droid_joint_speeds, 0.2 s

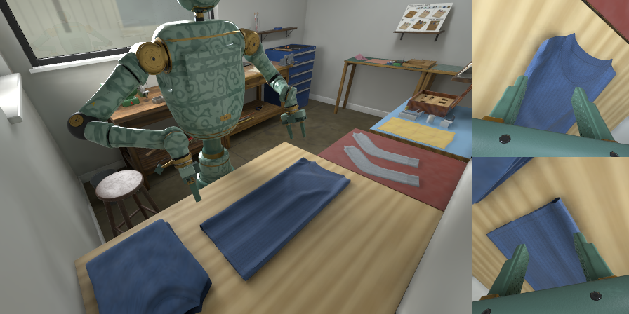R joints 6 63 -40 126 53 -81 7, 339 -306 153, 36 1 -93, -88 32 -34, 55. L joints -6 48 -21 127 53 -93 -3, 339 295 155, 38 0 -93, 88 31 36, 55. Torso joints 484. Base. Camera 871 -545 692, -64 52 -56, 66 75 -5

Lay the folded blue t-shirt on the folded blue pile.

[0.04, -0.04, -0.01, -0.03, 0.03, -0.04, -0.01, 0.50, 0.03, 0.00, 0.00, -0.04, 0.02, 0.02, -0.03, 0.50, 0.000, 0.041, 0.006, 0.19]
